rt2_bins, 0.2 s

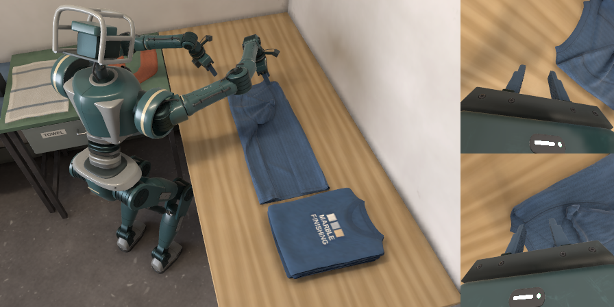R 627 -355 893, 19 -30 -94, -84 -54 0, 47. L 540 -104 898, 34 -23 -91, -40 -91 8, 47. Base. Camera -710 -1019 2114, 54 36 -76, 52 -85 -3

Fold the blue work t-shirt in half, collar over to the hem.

0 141 125 124 122 125 139 146 126 108 123 130 123 106 147 128 128 128
